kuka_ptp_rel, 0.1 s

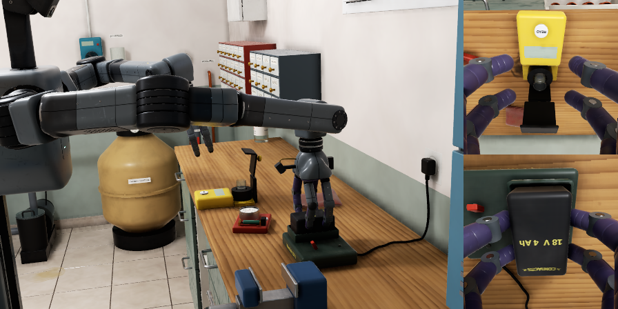R joints 99 35 -113 61 -75 78 113, 741 -211 85, 0 0 -100, 0 100 0, 56, tips 22 -38 175, 22 37 175, -22 38 175, -22 -37 175. L joints 113 75 -105 140 88 -84 -28, 520 230 199, 22 -1 -97, 4 100 0, 59, tips 22 39 176, 22 -39 176, -22 -39 176, -22 40 176. Torso joints 648. Camera 322 -1485 578, 16 96 -23, 98 -18 -5

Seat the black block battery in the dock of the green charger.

R: PTP_REL {A1 -0.22, A2 -0.07, A3 -0.02, A4 -0.12, A5 -0.04, A6 -0.19, A7 -0.04}
R: GRIP(41.1)
L: GRIP(59.7)
